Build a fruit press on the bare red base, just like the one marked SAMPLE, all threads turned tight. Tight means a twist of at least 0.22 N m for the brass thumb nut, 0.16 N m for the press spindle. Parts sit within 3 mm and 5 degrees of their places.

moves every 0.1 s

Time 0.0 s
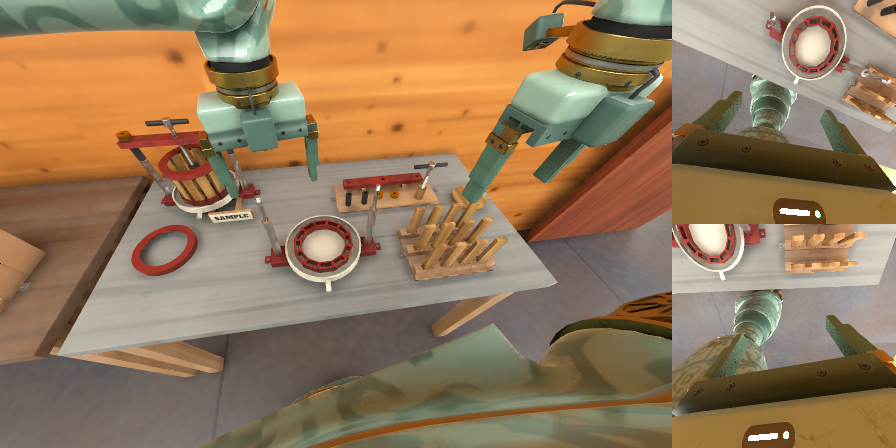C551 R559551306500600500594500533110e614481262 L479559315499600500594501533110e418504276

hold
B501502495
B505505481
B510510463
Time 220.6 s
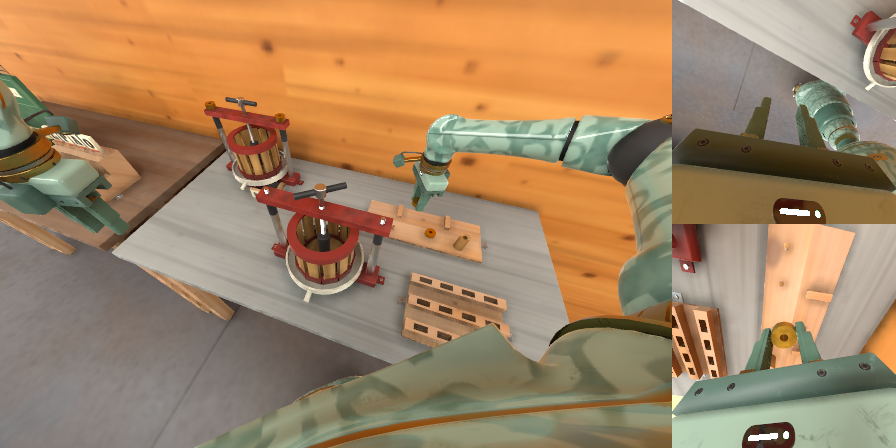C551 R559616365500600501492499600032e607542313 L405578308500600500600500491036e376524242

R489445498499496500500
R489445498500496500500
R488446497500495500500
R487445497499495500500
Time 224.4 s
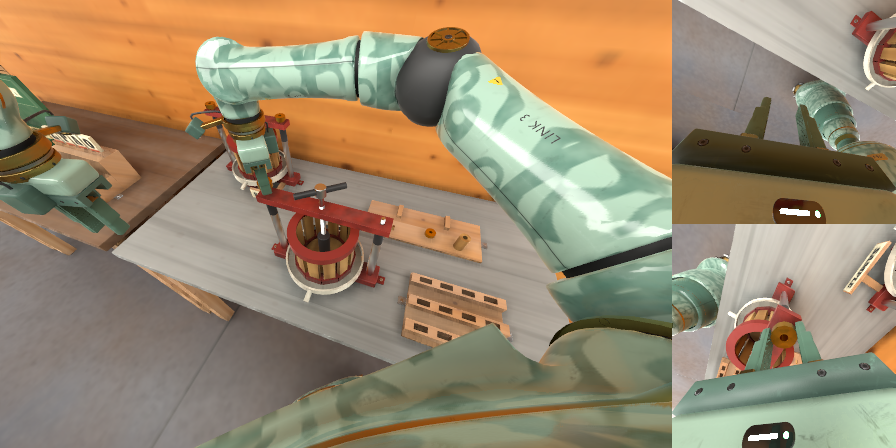C551 R462585344501600501463499593032e531525323 L405578308500600500600500491036e376524242

R500506500
R500505500
R501503499
hold
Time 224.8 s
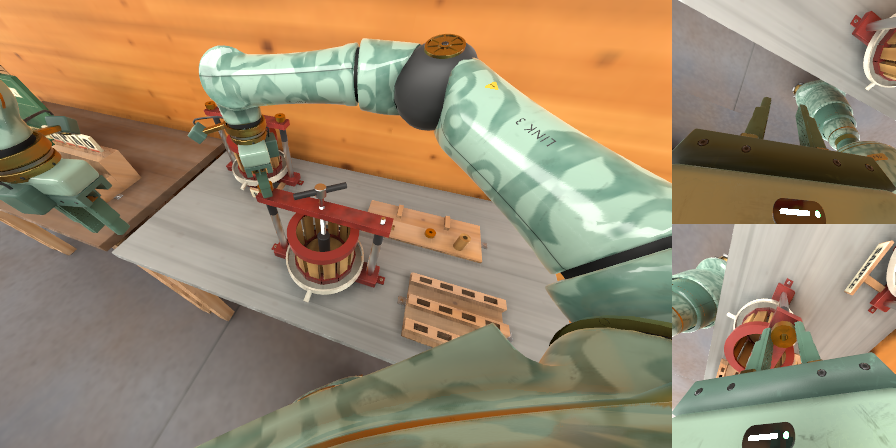C551 R462587344500600501463499593031e531526323 L405578308500600500600500491036e376524242

hold
R500500499499525500500
R500500499499549500500e496486496
R500500499500559500500
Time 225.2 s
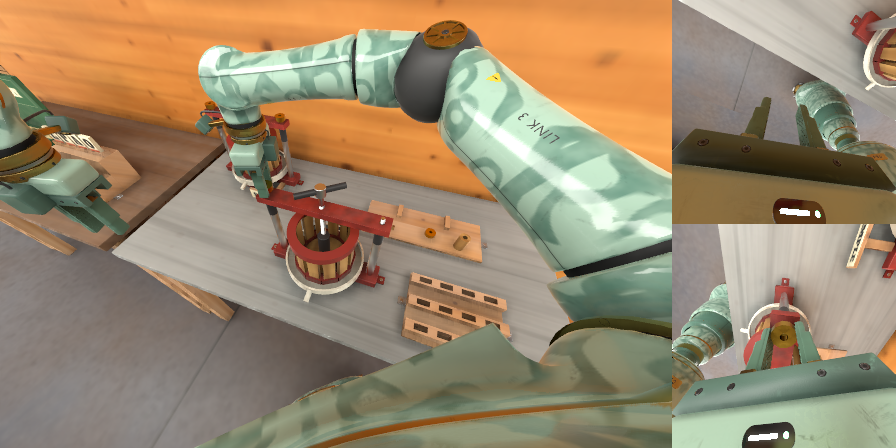C551 R462587344500600501508499600031e530523322 L405578308500600500600500491036e376523242

R500499500500557500500
R501499500499545500500
R501499500500529500519
R501499500500514500500
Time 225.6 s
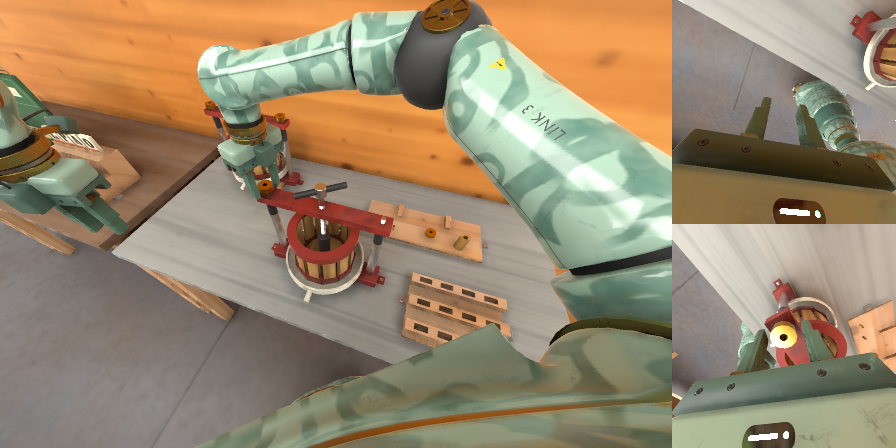C551 R462587344501600501561499579050e529519321 L405578308500600500600500491036e376523242

hold
hold
R500500499500500500500
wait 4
R500489500
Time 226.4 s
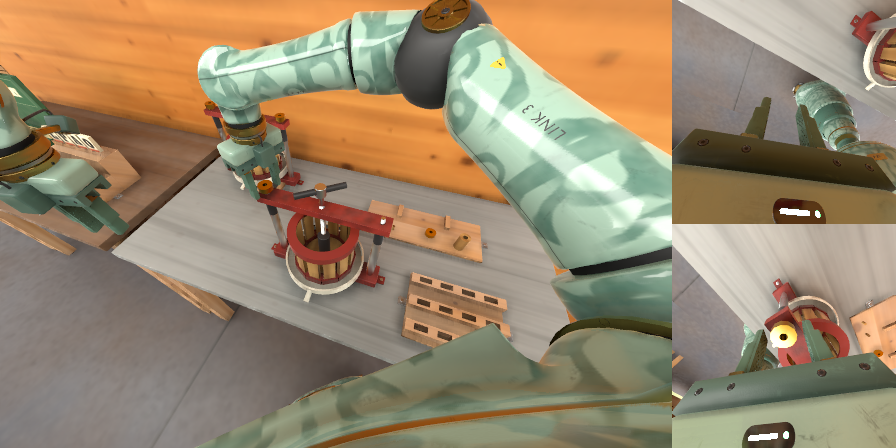C551 R462587344501600501562499578050e529519321 L405578308500600500600500491036e376523242

R500478500e501495500
R500466499
R504463500500498500503
R518473502500490500500
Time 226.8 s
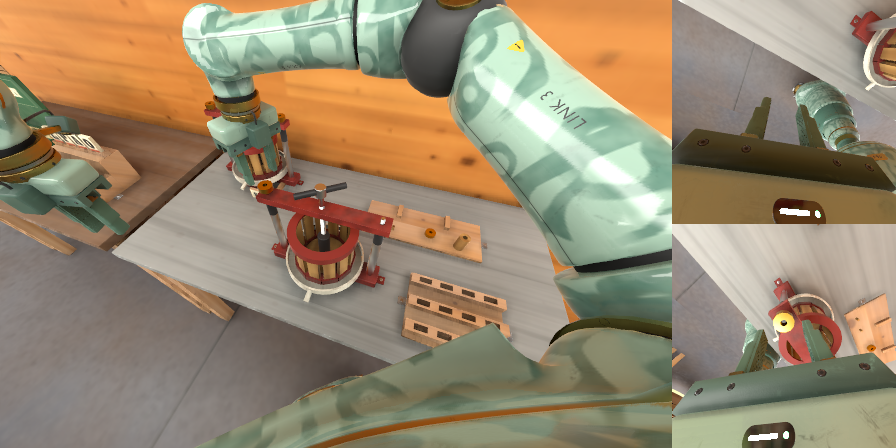C551 R462575344501600501561499579051e531514320 L405578308500600500600500491036e376524242

R535489504500480499500
R547503505500473499500
R551511505499470500500
R551515505499470500500
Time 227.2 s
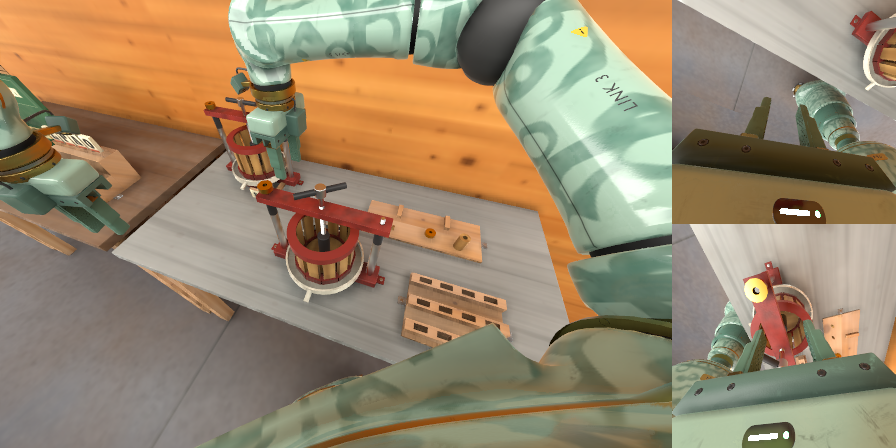C551 R479574346501600501531499595053e549515325 L405578308500600500600500491036e375524242

R552515505500469499500
R553515505500469499500
R553515505500469500500
R552515505499469500500
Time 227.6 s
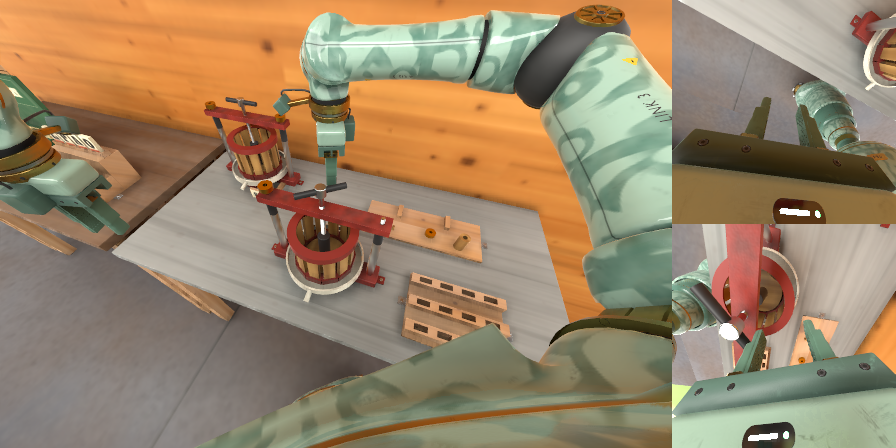C551 R501580349500600501486499599053e571522327 L405578308500600500600500491036e376524242

R552515505499469499500
R552515505500469499500e542515490
R551515505500470499500e541515487
R551514505500470500500
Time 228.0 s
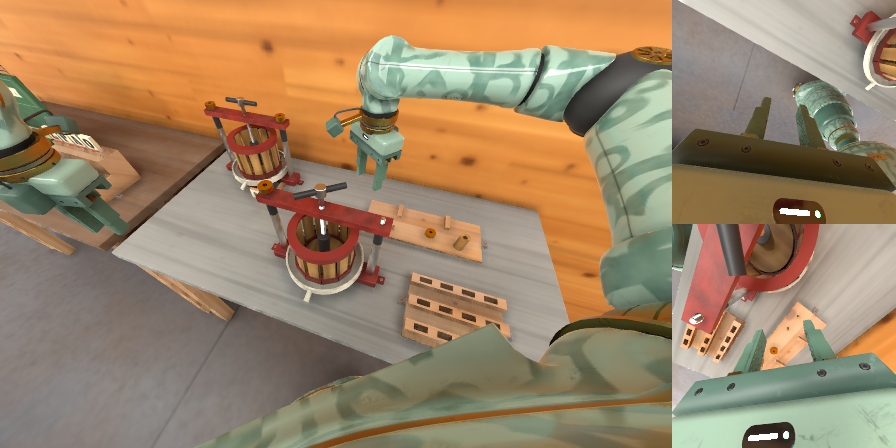C551 R523586352500600501444500583053e590530323 L405578308500600500600500491036e376524242

R551514505500470500500
R551514505500470500500
R551514505500470499500
R551514505500470499500
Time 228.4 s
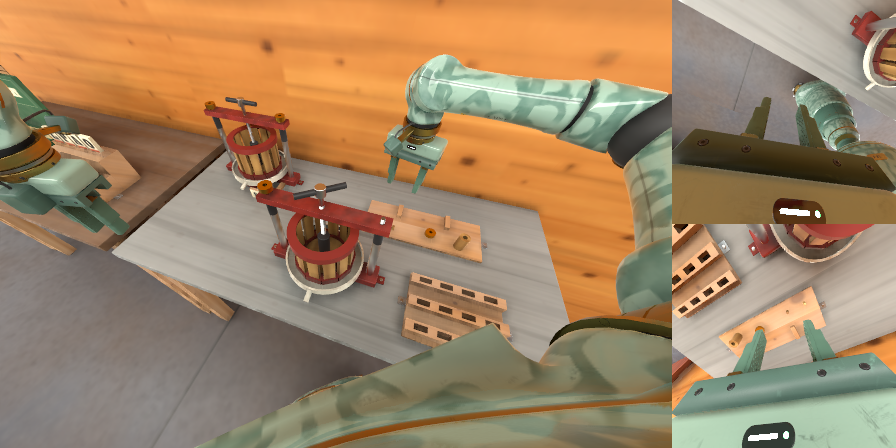C551 R544592355500600500413500550053e605537315 L405578308500600500600500491036e376524242

R550516505500470500500
R548521505500472500500
R544526505501475500500
R538534504501480500500
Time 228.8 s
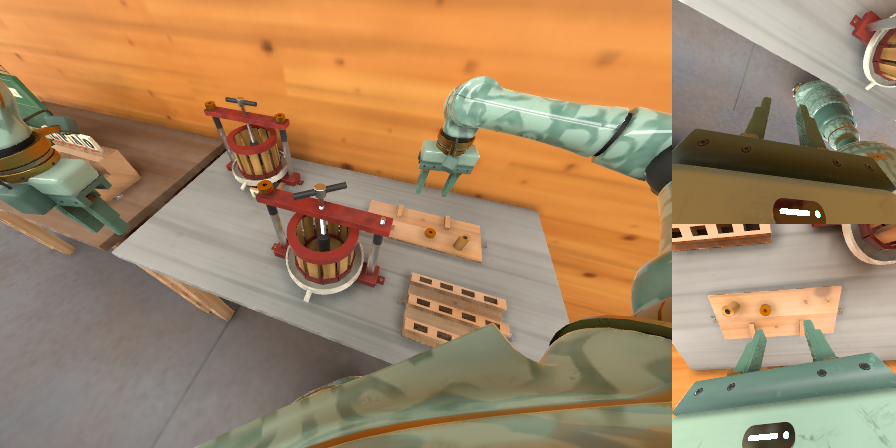C551 R564601358500600500401500512053e616542306 L405578308500600500600500491036e375524242

R531541503500486500500
R522546502500492500500
R515548501
R511546501501499500500
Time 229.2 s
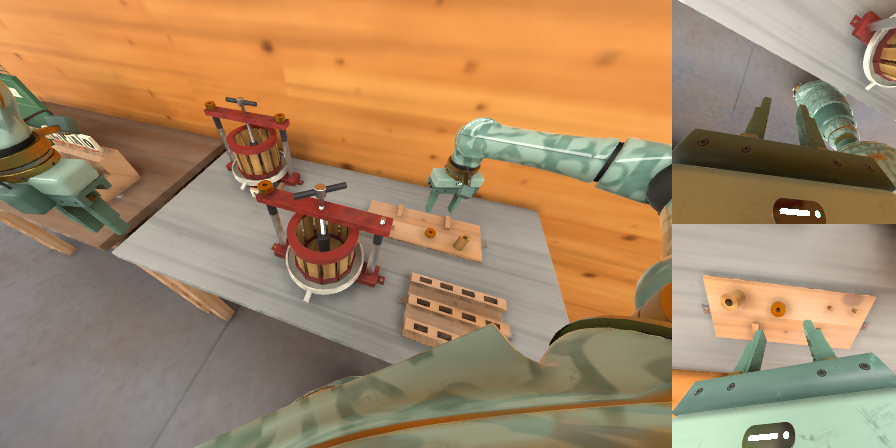C551 R574620359499600499400499498053e618548303 L405578308500600500600500491036e375524242

R508539501
R505530500
R503521500
R502511500
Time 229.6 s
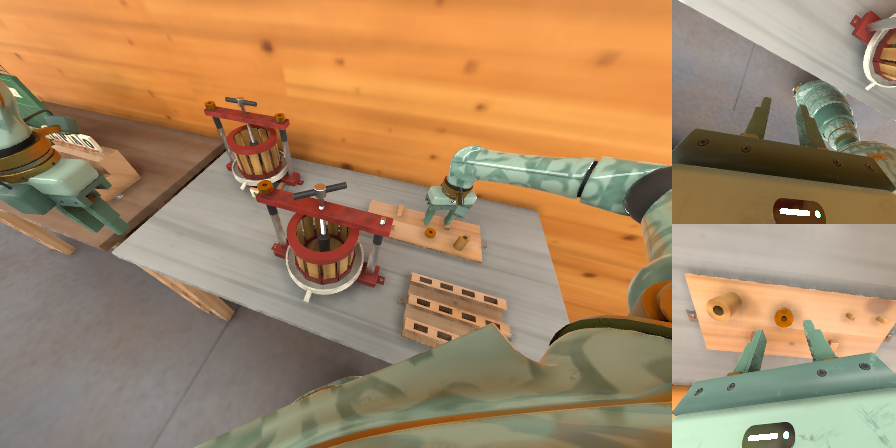C551 R576634360499600499400499498053e616553304 L405578308500600500600500491036e376524242

hold
hold
hold
R499499499
R498499499
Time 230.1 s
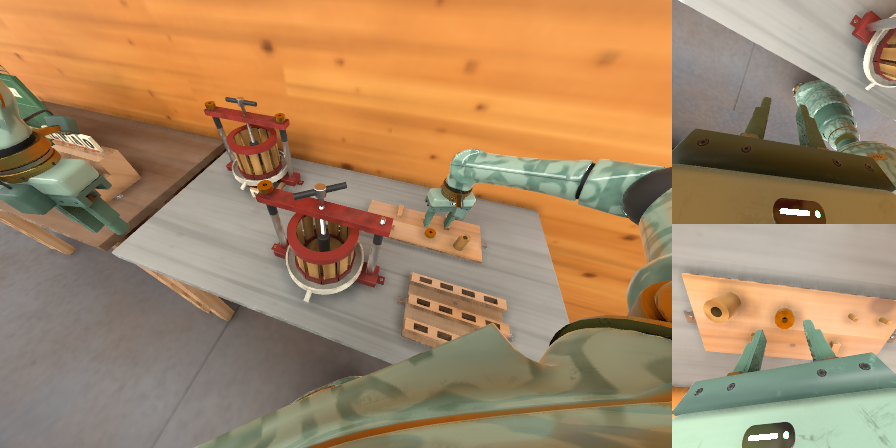C551 R576635360499600500400499498053e616553304 L405578308500600500600500491036e376524242

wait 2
R500499500
hold
R500501500
R500508500501500499500e498500502
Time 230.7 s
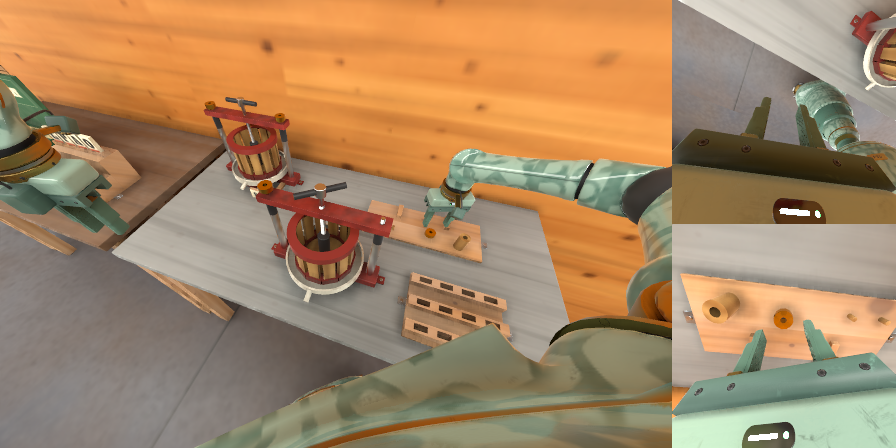C551 R576635360499600500400499498053e616553304 L405578308500600500600500491036e376524242

R500516500e495502505
R500521501e493508505
R500524501
R501522501
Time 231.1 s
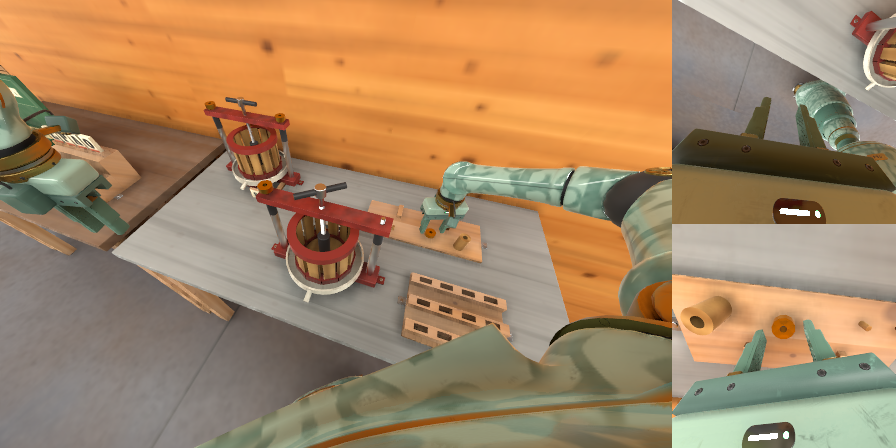C551 R576645360500600500400500498053e613556306 L405578308500600500600500491036e376524242

R501517500
R500509500
hold
hold
